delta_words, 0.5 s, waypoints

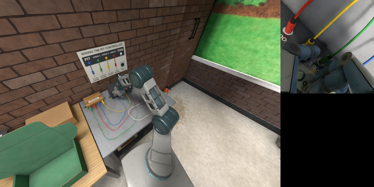R -210 680 658, -23 88 42, -79 9 -61, 23, tips 0 -32 158, -15 0 126, 0 9 156, 23 0 97. Base. Camera 738, 0 72 70, 100 0 0

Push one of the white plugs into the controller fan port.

R right 56 up 34 near 22 tipnear 6 cw 11 tipright 4 close 1t500501500i496500495m500500500r500500503 B500500500
